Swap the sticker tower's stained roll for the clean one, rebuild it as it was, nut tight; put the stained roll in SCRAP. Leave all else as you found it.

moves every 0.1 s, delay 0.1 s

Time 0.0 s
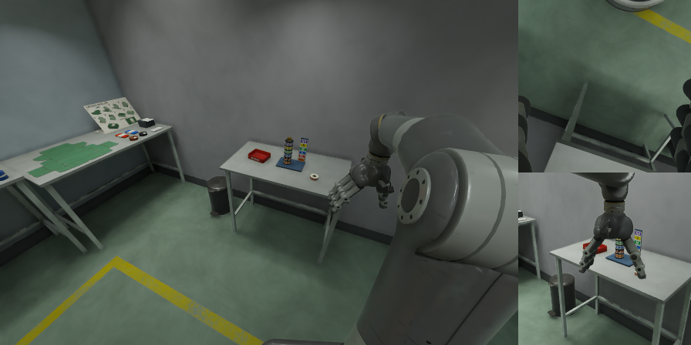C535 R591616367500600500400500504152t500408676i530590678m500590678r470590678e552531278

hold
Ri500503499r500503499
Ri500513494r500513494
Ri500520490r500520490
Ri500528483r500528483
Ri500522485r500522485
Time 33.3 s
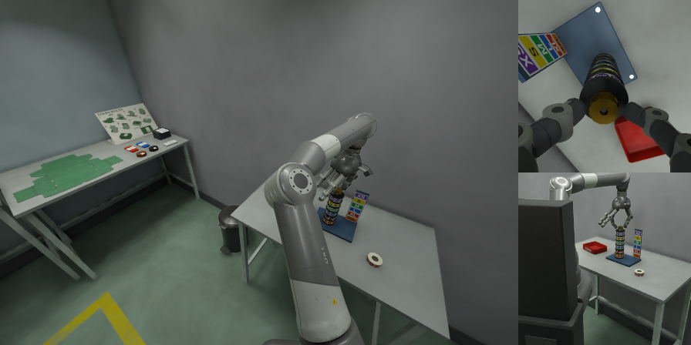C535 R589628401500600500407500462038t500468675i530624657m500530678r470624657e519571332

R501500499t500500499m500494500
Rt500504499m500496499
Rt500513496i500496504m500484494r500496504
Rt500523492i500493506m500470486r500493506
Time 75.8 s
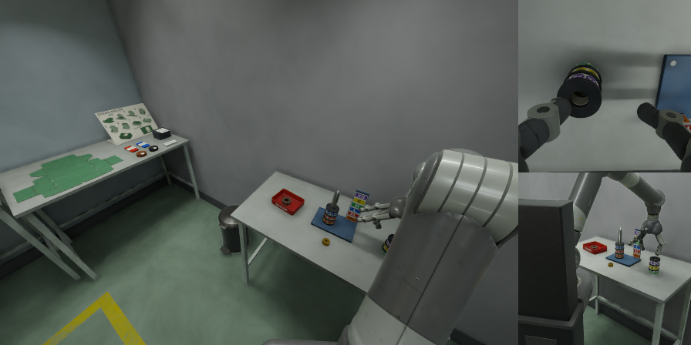C535 R637651362501600505420498560071t500452676i530622659m500546678r470625657e572542296

R510501496
R503501499499501500500
hold
hold
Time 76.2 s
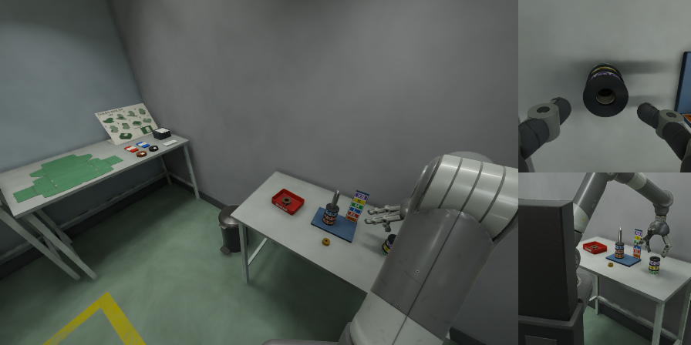C535 R643652360498600501422498563071t500452676i530622659m500546678r470625657e576545299

R499508502
R498518502
R499527502
R499533501
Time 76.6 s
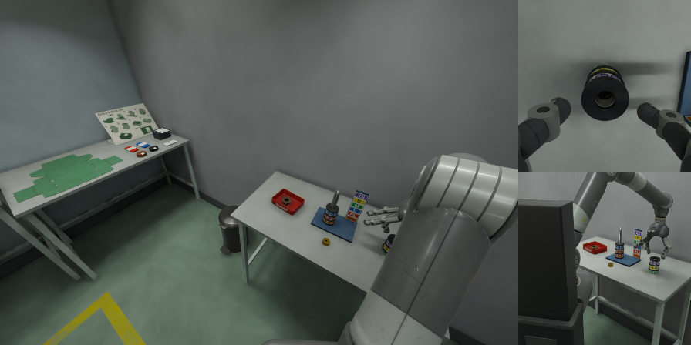C535 R642657361498600501422498563071t500452676i530622659m500546678r470625657e577547301

R500536500
R500536500t500504500i500502498m500496500
R500531500t500505500m500495500
R499524500
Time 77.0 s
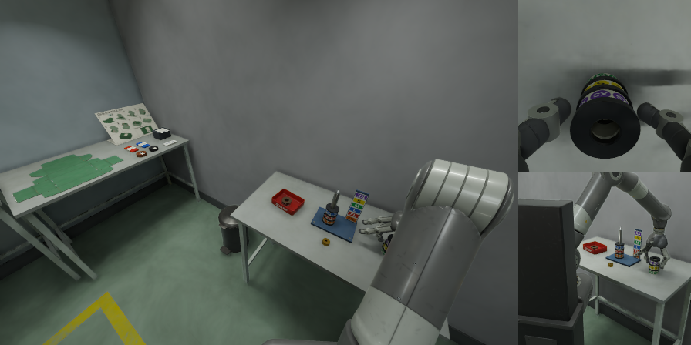C535 R642673361498600501422498563068t500453676i530622660m500544678r470625657e582552305

R499516500t500505500i500503497m500495500
R500509500t500505500m500495500
R500504500t500505500m500495500
Rt500505500m500495500
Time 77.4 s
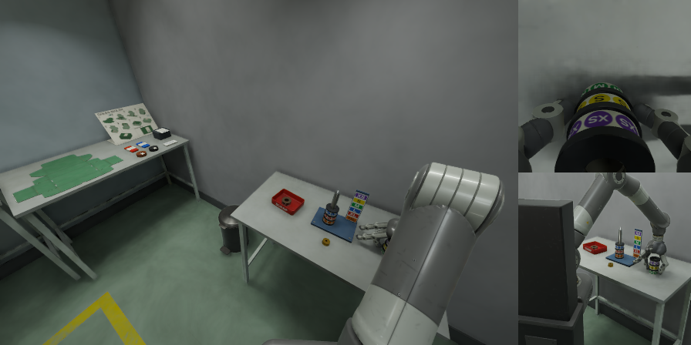C535 R642680361498600501422498563058t500458676i530621660m500539678r470625657e583554307

Rt500505500m500495500
Rt500505500m500495500
Rt500499500m500500501
R500497500t500505499i500503497m500493498r500498502
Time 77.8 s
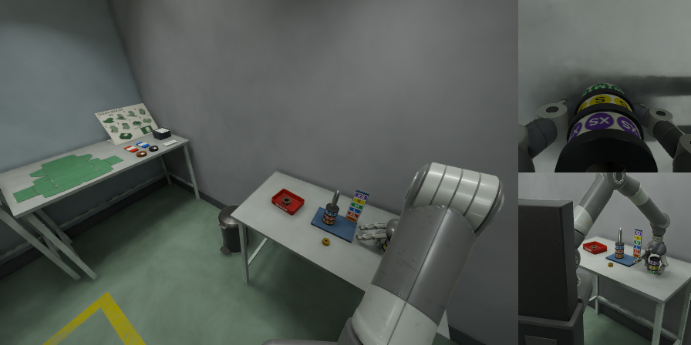C535 R642680361499600501422498563050t500461676i530621661m500535678r470625657e583554307

R500490500t500510498i500499501m500484496r500493506
R499480501t500514497i500495504m500479494
R497471502i500493506r500492506
R493465505500499500500t500515496i500492506m500480494r500492506
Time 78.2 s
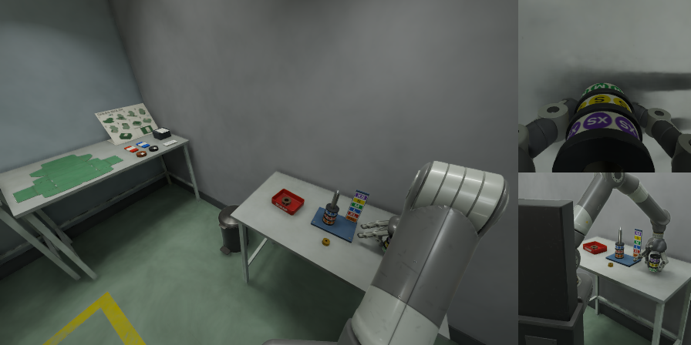C535 R642672361499600501422498563047t500462676i530616664m500533678r470618663e580550304

R488463509500497500500i500493505r500492506
R483461513500496500500r500492505
R480457516500496500500t500514497i500499501m500479494r500492505
R478455517499496500500r500492505
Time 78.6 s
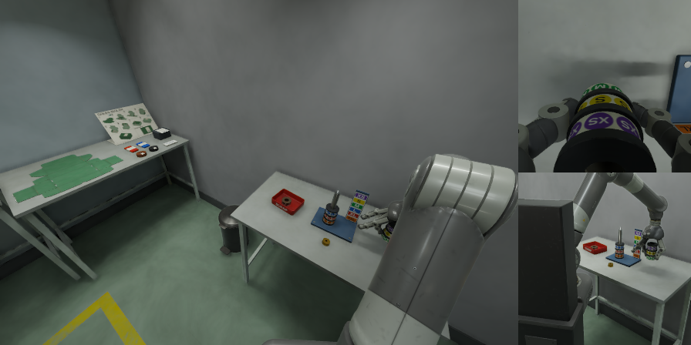C535 R636657366499600502419498559046t500463675i530607671m500533678r470609669e575546301

R477455517499496501500r500492505
R478455518500495501500r500493504
R478454518500495500500
R476456518500496500500
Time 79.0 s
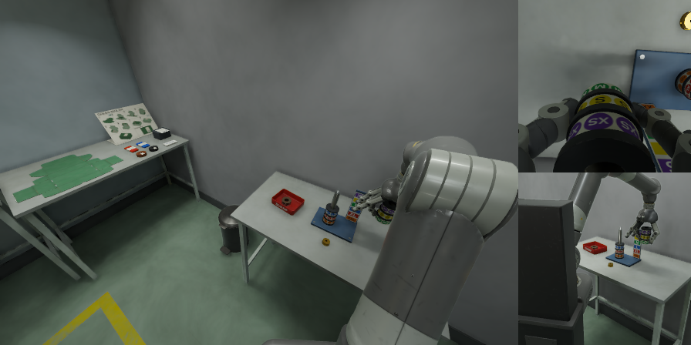C535 R625634375499600501415498552046t500463675i530608670m500533678r470599675e567541297

R473460521500495500500r500498501
R469468524499495500500
R463478529499495501500
R460489531500495501500
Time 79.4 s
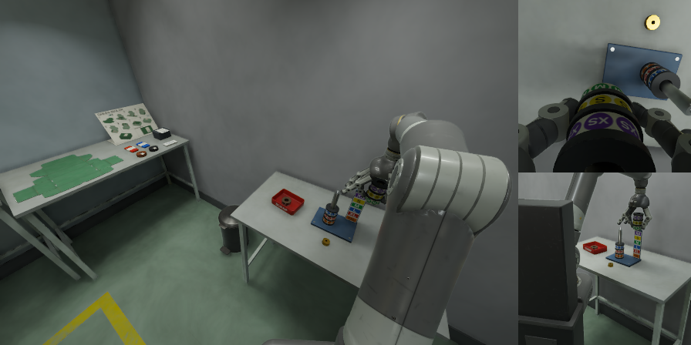C535 R610619385499600501411498546046t500463675i530608670m500533678r470598675e563541299

R460499531500496500500
R463504528500496500500
R468505525500497500500
R476504518500498500500
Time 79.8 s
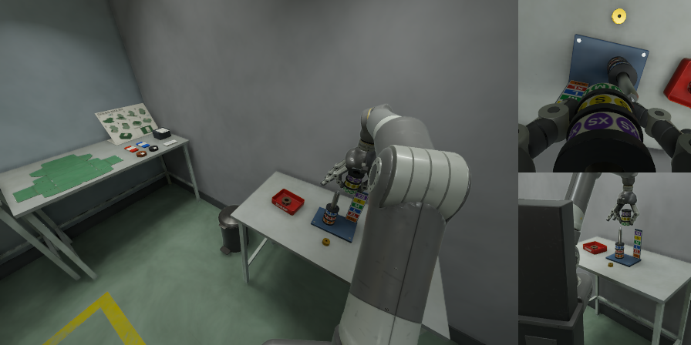C535 R596620397499600500409499541046t500463675i530608670m500533678r470598675e560543304

R483503512501498500500
R491501507
R497500503
hold
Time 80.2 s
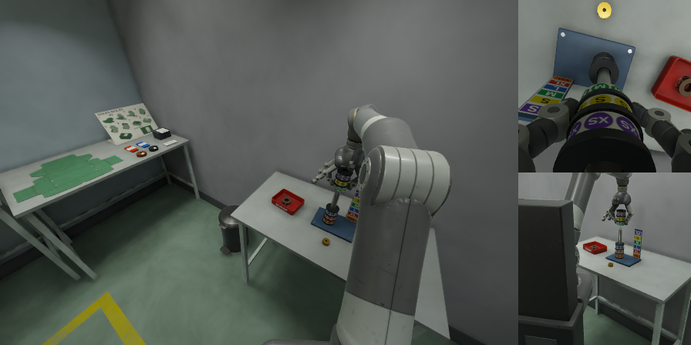C535 R589621402499600501408499539046t500463675i530608670m500533678r470598675e558545308

hold
hold
R500504499
R500510499
R500513500e497501503
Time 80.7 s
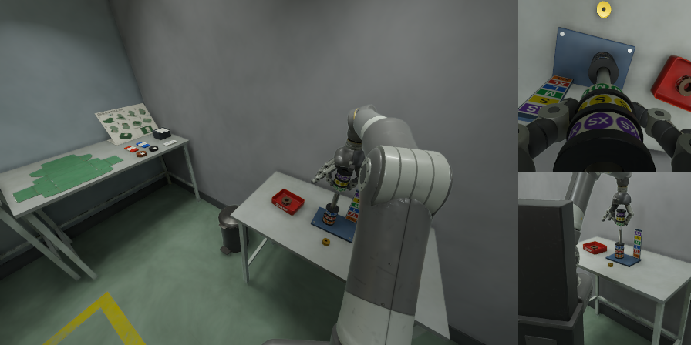C535 R589623402499600501408498539046t500463675i530608670m500533678r470598675e558545308

R500514500
R500514500
R501514499
R500515499
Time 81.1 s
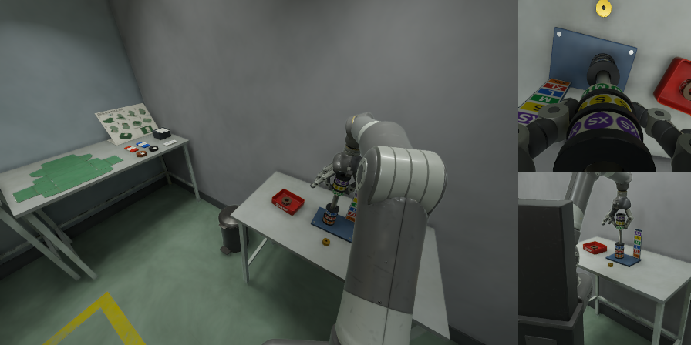C535 R589629402499600501408499539046t500463675i530608670m500533678r470598675e558546309

R499516500
R500517500
R501517500
R500518499
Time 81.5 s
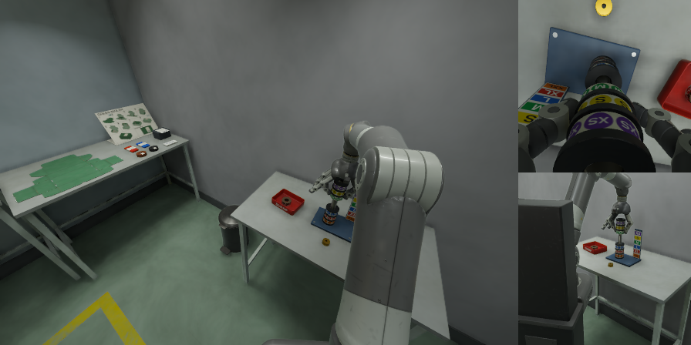C535 R589636402499600501408499539046t500463675i530608670m500533678r470598675e558546310

R500518500
R500517500
R500517500
R500516500
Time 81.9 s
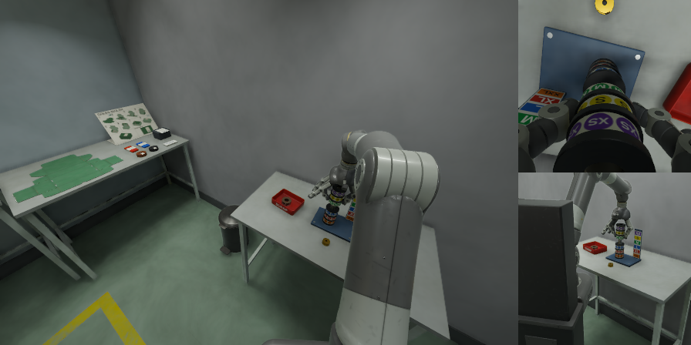C535 R589645402499600501408499539046t500463675i530608670m500533678r470598675e559548312

R500515500
R500511499
R500507499
R500503500
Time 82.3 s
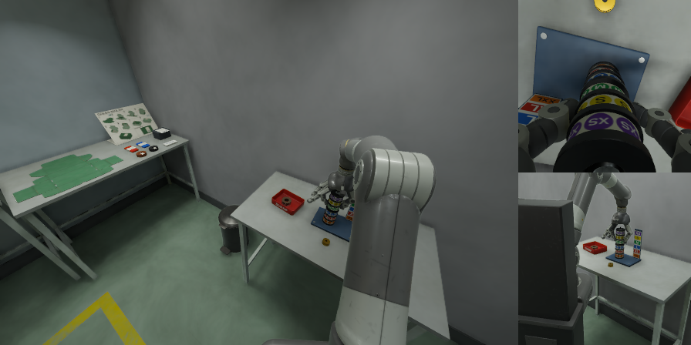C535 R589651401499600501408498539046t500463675i530608670m500533678r470598675e559549313

hold
hold
R500500500500499501500t500511498m500484496r500499500
Rt500504499m500495499
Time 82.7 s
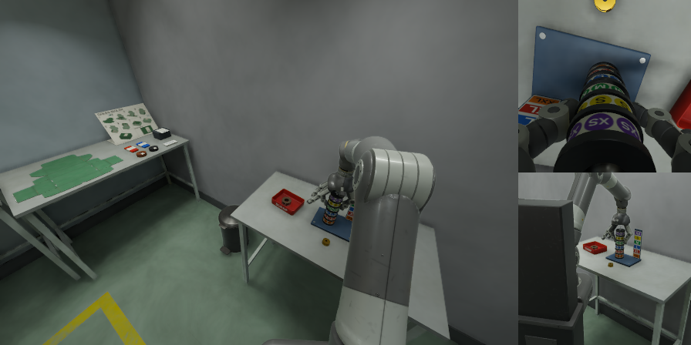C535 R589652402499600501408498539046t500463675i530608670m500533678r470598675e559549313

R500500500500500500500t500499500m500501500r500501500
R499500499t500498500m500502500r500501500
R496499492t500496500m500502500
R493497484t500496500m500503500
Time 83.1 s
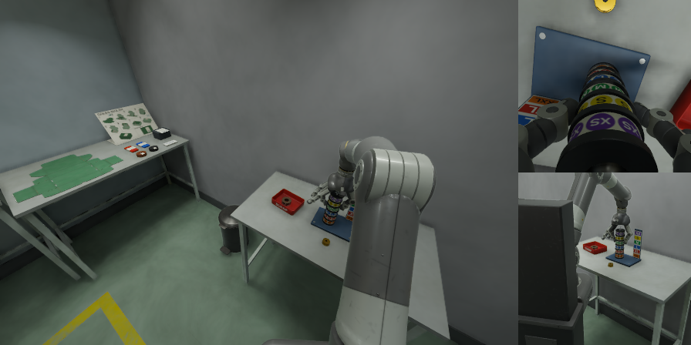C535 R589652400498600501408498539052t500461676i530608670m500536678r470598675e559548312

R489494475t500489500i500508494m500511500r500513492
R487493469t500504500i500516487m500496500r500527481
R488497470t500505500m500495500
R490503475499499500500t500505500m500495500
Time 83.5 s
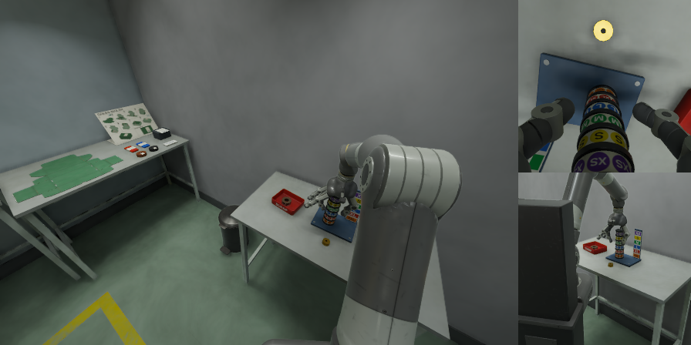C535 R584650388498600502408498539054t500459676i530621660m500537678r470620661e556541302

R493508482499496500500t500505500m500496500
R495512486499492500500t500501500m500499500r500501499
R495521484499488500500t500504500i500499501m500493499r500498501
R495529483500485500500i500501500m500499500r500501500
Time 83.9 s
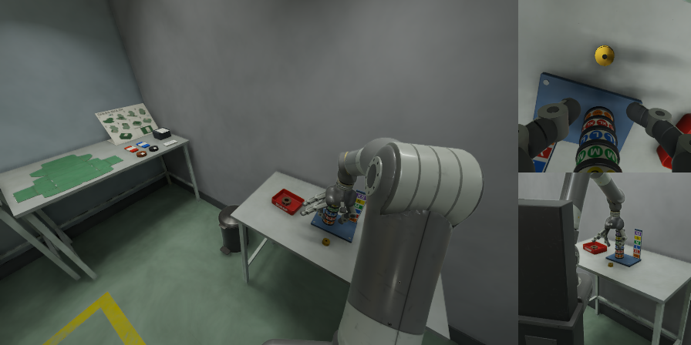C535 R581656380499600500404499527047t500462676i530624657m500533678r470624657e555539298

R495531483500485500500t500504500i500499501m500494499r500500501
R495529484500486500500t500502500i500500499m500501500r500502499
R496523488500489500500
R498515492500493500500i500504496
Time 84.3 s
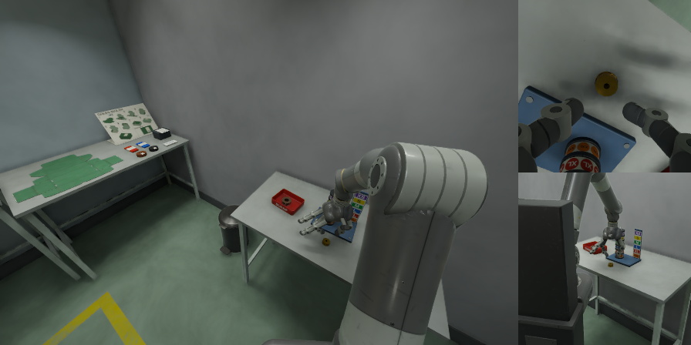C535 R579668374499600500400499508042t500465676i530621660m500530678r470625657e556539298

R499507496i500505496
hold
hold
Ri500501499
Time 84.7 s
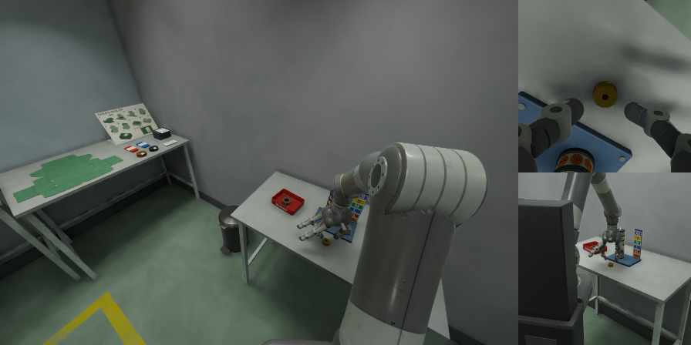C535 R578670372499600500400499504043t500465676i530625657m500532678r470625657e557539299

R500501500
R499507500
R499514500
R499517501
R499517500t500504500m500497500
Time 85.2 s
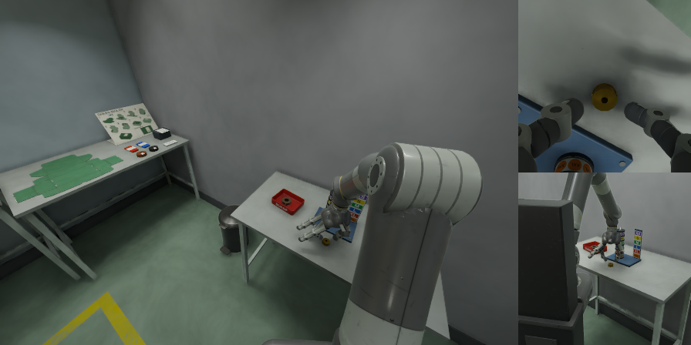C535 R578674372499600500400499504043t500465676i530625657m500532678r470625657e557540301

R499513500t500511500m500490500
R500508500t500507499i500498502m500489498r500498501
R500504500t500502500i500500499m500499500r500499500
Rt500502500m500498500
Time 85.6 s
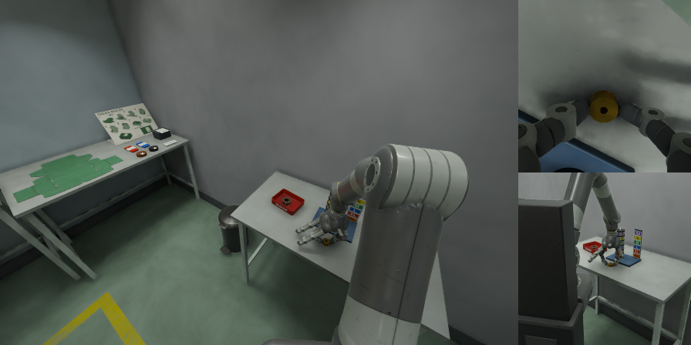C535 R578680373499600500400499504028t500472675i530624658m500524677r470623658e558543304

Rt500514496i500498502m500481494r500497503
Rt500525491i500497503m500464484r500496504
R500499500t500530487i500494505m500457477r500492506
R500491500t500527488i500492506m500460479r500492506
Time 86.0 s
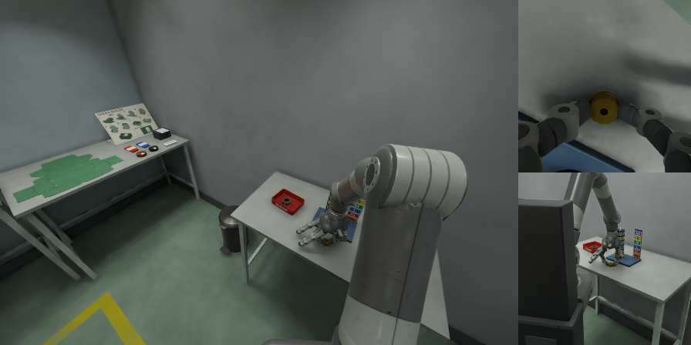C535 R578680373499600500400499504025t500474675i530620661m500522677r470622660e558543304

R500481500t500526489i500492506m500461481r500492506
R501473501t500524490i500494505m500463482r500492505
R502467504500499500500i500493504m500464483r500492505
R502464506500496500500t500523491i500496503m500465484r500492505
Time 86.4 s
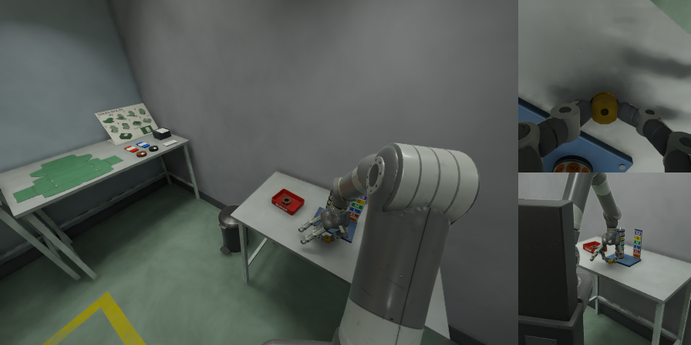C535 R578671373499600500400499504024t500475675i530611668m500523677r470610668e557539298

R503462508500493500500t500522491m500466484r500492505
R505457511500491500500i500503498m500466485r500492505
R505453513499490500500t500521492m500467485r500491504
R505451514499490500500
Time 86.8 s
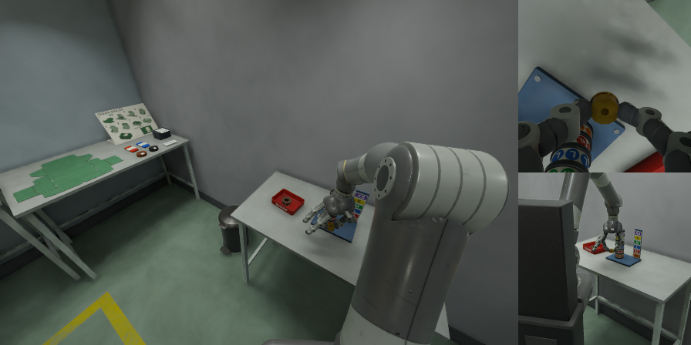C535 R579655376499600501400499494024t500475675i530607671m500523677r470602673e556537294

R505451514500490500500r500495502
R506452514500490500500
R506455515500490500500
R507466518500490500500
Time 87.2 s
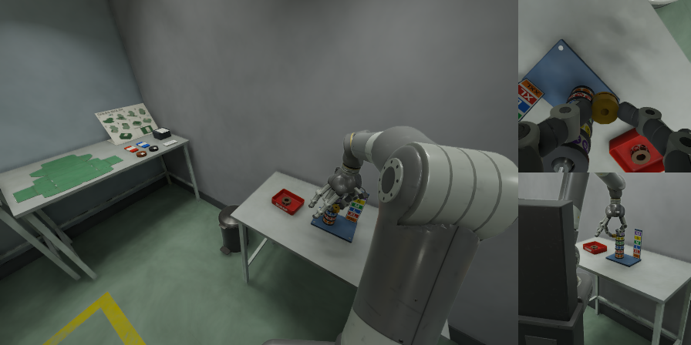C535 R582633383499600500402499478024t500475675i530606672m500523677r470595676e555536292

R508477520499491500500
R511486527499492500500t500520492m500468485
R513492534500492500500
R511499529500494500500
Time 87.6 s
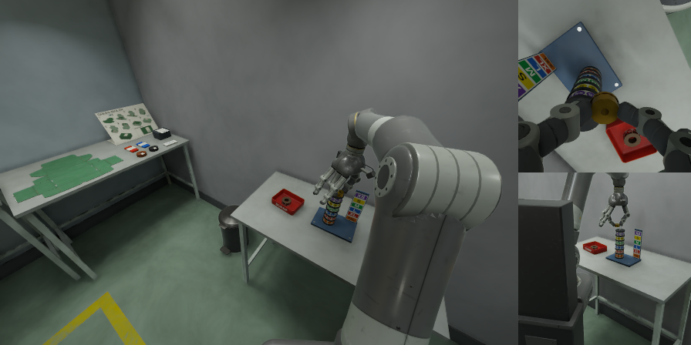C535 R585621392499600499407499464024t500475675i530606672m500523677r470595676e559540299

R508503519501496499500
R504502509501498499500
hold
hold
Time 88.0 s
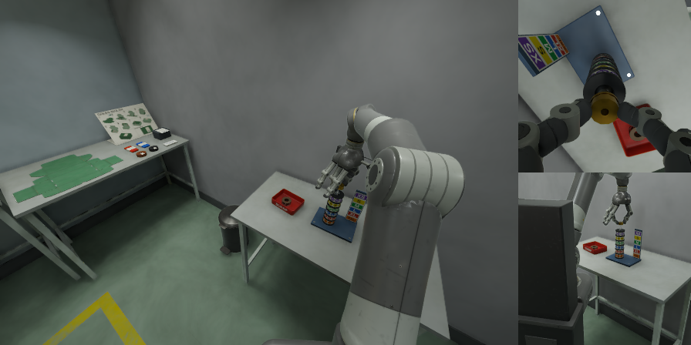C535 R589621401499600499409499458024t500475675i530606672m500523677r470595676e562545307

hold
R500500500501498500500
R500501500500496500500
R500502500500496500500
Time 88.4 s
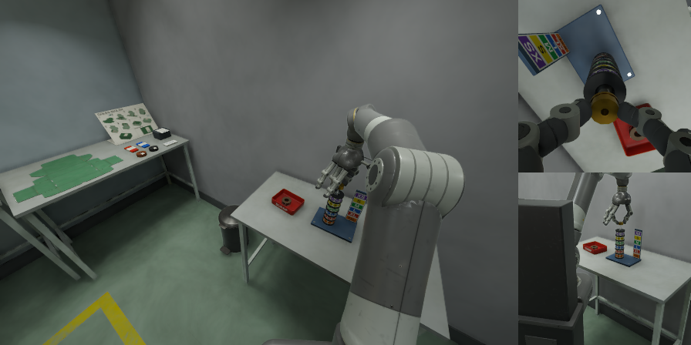C535 R589621401499600500410499456024t500475675i530606672m500523677r470595676e562545307

R500502500500496500500
R500502500500496500500
R500502500500496500500
R500502500500495500500
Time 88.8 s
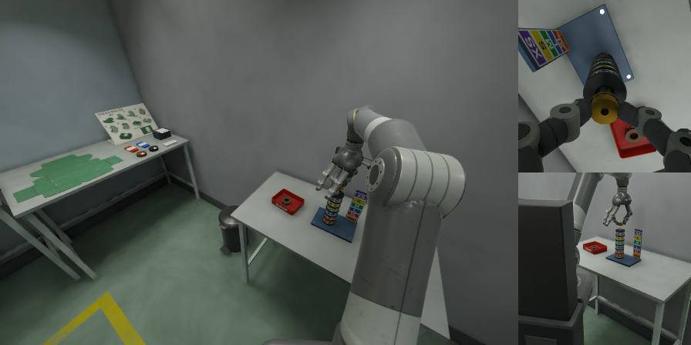C535 R589622401499600500413499451024t500475675i530606672m500523677r470595676e562545307

R500502500500495500500
R500503500500497500500
R500504500500498500500
R500505500
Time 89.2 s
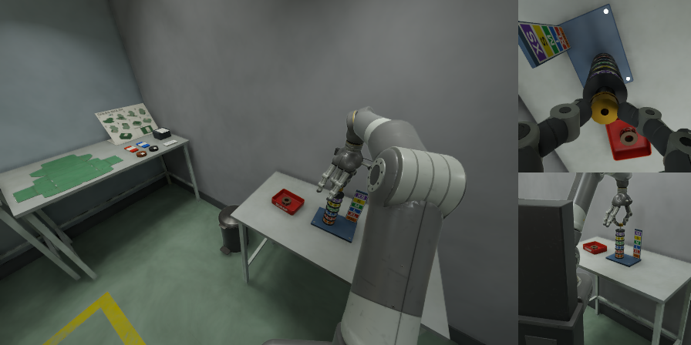C535 R589624402499600500416499445024t500475675i530606672m500523677r470595676e563546307

R500506500500499500500
R500507500e497500501
R500507499
hold
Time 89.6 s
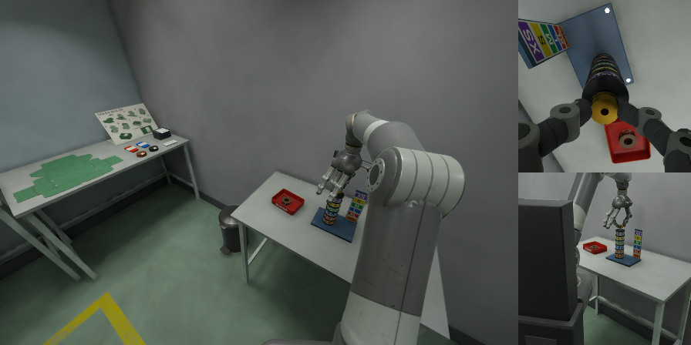C535 R589627401499600499417499444024t500475675i530606672m500523677r470595676e562546308

R500500500
Rt500522492m500467485
hold
R500500500500503500500
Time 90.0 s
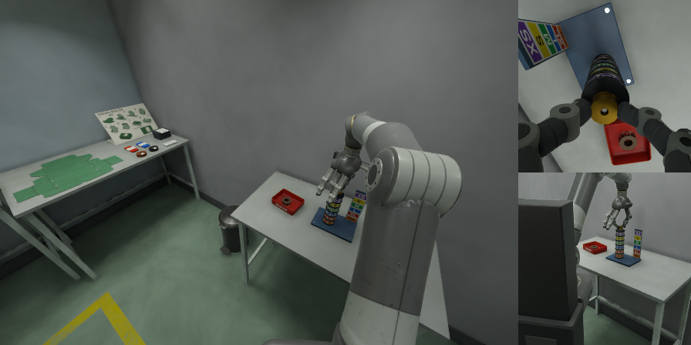C535 R589627401499600499417499444024t500475675i530606672m500522677r470595676e562546308

R500500500500520500500
R500500499500538500500
R500500499500546500500
R500500500500548500500t500521492m500468486
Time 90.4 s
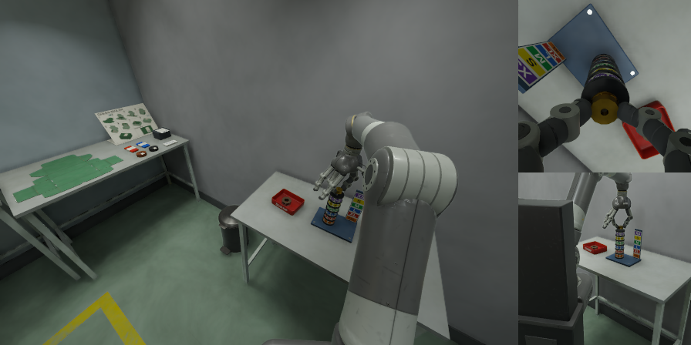C535 R589627401499600500401499490024t500475675i530606672m500522677r470595676e560546308

R500500500500548500500
R500500499500549500500
R500500499500550500500
R500500500500550500500
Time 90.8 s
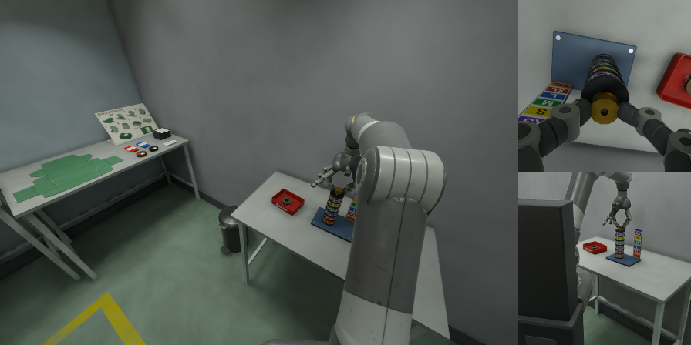C535 R589627402499600501421499561024t500475675i530606672m500523677r470595676e556545309

R500500500500550500500
R500500500500551500500t500520492m500469486
R500500500500551500500
R500500500500551500500
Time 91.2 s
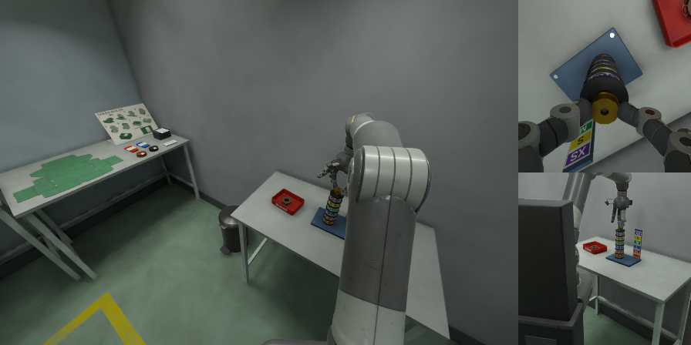C535 R589627402500600501488499599024t500475675i530606672m500523677r470595676e553545310

R500500500500551500500
R500500500500550500500
R500500500499550500500e487504507
R500500500499551500500
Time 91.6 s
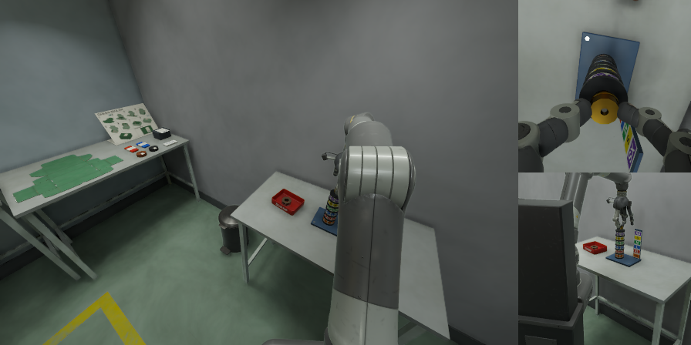C535 R589628402500600501562499578024t500475675i530606672m500523677r470595676e548546312

R500500500500551500500
R500500500500551500500
R500500500500551500500
R500500500500551500500
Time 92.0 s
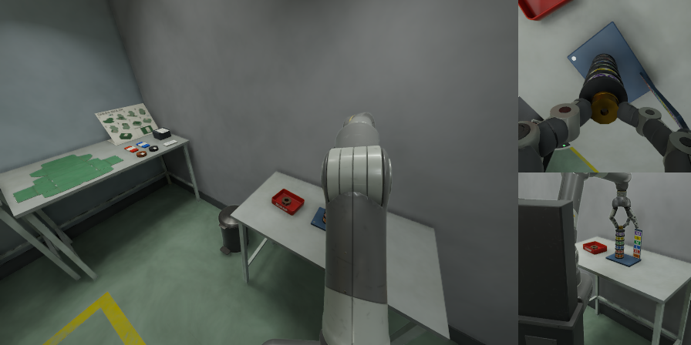C535 R589628402501600500598499520024t500475675i530606672m500523677r470595676e544548314

R500500500500552500500
R500500500500553500500
R500500500500554500500
R500500500500554500500
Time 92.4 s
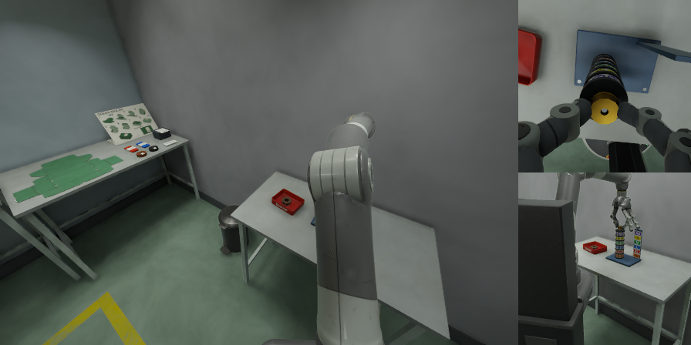C535 R589628402500600500575499434024t500475675i530606672m500523677r470595676e538551318

R500499500500553500500e484511511
R500500500500553500500
R500500500500553500500
R500499500500553500500
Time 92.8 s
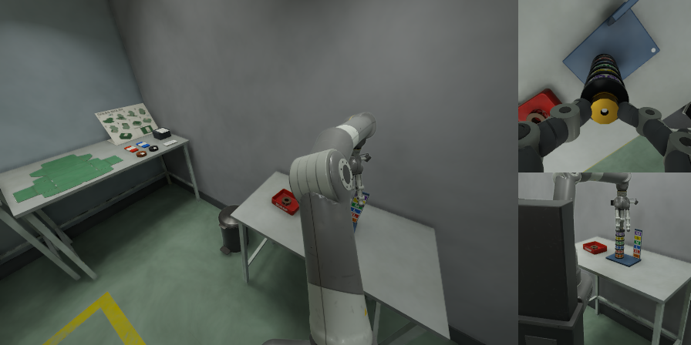C535 R589628402500600500501500400024t500475675i530606672m500523677r470595676e531556322

R501500500500553500500
R500500500500553500500
R500500500500553500500
R500500500500550500500
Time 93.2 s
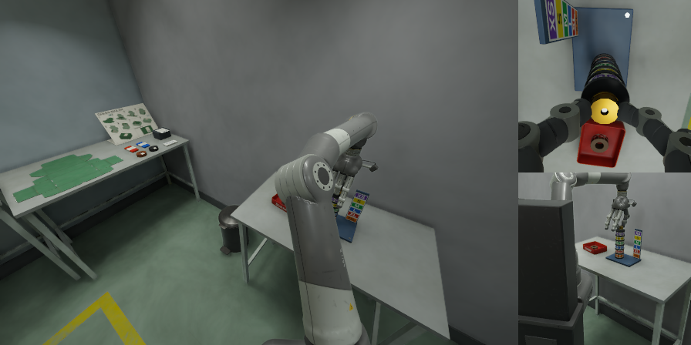C535 R589628402499600500427499432024t500475675i530606672m500523677r470595676e524563328

R500500500500544500500t500515495i500502499m500476491
R500500500500527500500t500505499i500501500m500491498
R500500500499510500500t500499500m500501500e496509505
Rt500498500m500502500
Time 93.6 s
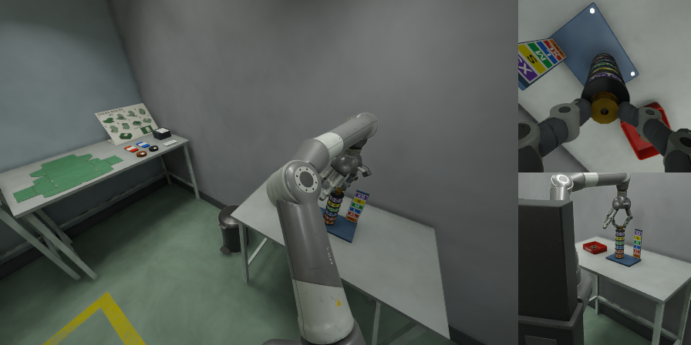C535 R589628402499600500405499469026t500474676i530607671m500523678r470595676e521567331

Rt500497499m500503499
Rt500496500m500503500
Rt500495500i500508494m500505500r500514493
Ri500507495r500517491
R500500499500487500500i500513490r500520488
